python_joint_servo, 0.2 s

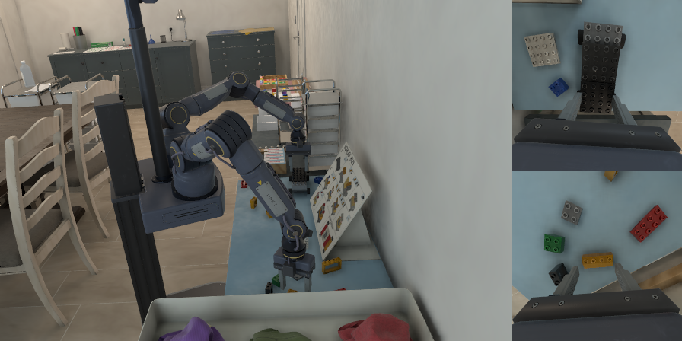R joints 78 45 22 101 -57 29 -58, 256 -543 47, 0 0 -100, 69 -73 0, 67. L joints 16 73 28 67 -55 57 -84, 586 163 73, -3 -6 -100, -91 41 0, 57. Torso joints 589. Base. Camera -109 -1428 883, 26 87 -42, 94 -32 -7
right.servo_j([1.353, 0.784, 0.376, 1.766, -0.991, 0.498, -1.019])
right.gripper.move(0.067)
left.servo_j([0.283, 1.275, 0.492, 1.161, -0.954, 1.000, -1.467])
left.gripper.move(0.057)
torso.move(0.589)
base.move(0.000, 0.000, 0.000)

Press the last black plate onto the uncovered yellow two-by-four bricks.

right.servo_j([1.352, 0.780, 0.379, 1.767, -0.989, 0.502, -1.019])
left.servo_j([0.286, 1.305, 0.480, 1.148, -0.963, 0.978, -1.467])
left.gripper.move(0.046)
torso.move(0.587)
